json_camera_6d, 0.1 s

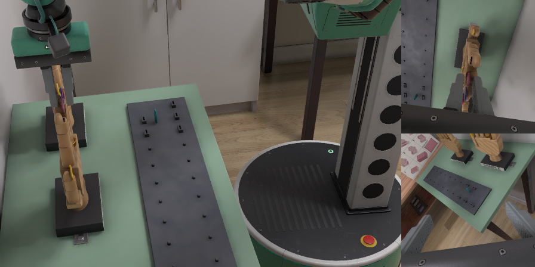R -63 -395 1351, -23 93 -28, -80 -2 61, 110. L -224 -58 935, 0 79 62, -98 12 -16, 14. Base. Camera 787, 0 -79 -62
{"right": {"position": [-0.063, -0.395, 1.351], "rotation": [-0.559, -0.369, -0.743, -0.796, -0.015, 0.606], "gripper": 0.110}, "left": {"position": [-0.224, -0.058, 0.935], "rotation": [0.198, 0.606, -0.770, -0.980, 0.119, -0.158], "gripper": 0.014}, "base": [0.000, 0.000, 0.000]}

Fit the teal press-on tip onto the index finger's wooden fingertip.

{"right": {"position": [-0.063, -0.395, 1.351], "rotation": [-0.559, -0.369, -0.743, -0.795, -0.015, 0.606], "gripper": 0.110}, "left": {"position": [-0.225, -0.063, 0.931], "rotation": [0.198, 0.605, -0.771, -0.980, 0.119, -0.158], "gripper": 0.014}, "base": [0.000, 0.000, 0.000]}
